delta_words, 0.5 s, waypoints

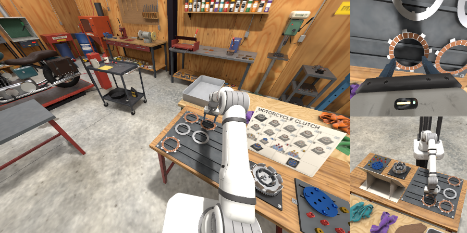R 283 676 694, 1 100 -1, -94 1 34, 71. Base. Camera 1584, 0 68 74, 100 0 0

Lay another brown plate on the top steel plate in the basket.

R left 1 down 13 near 2 cw 1 B500500499
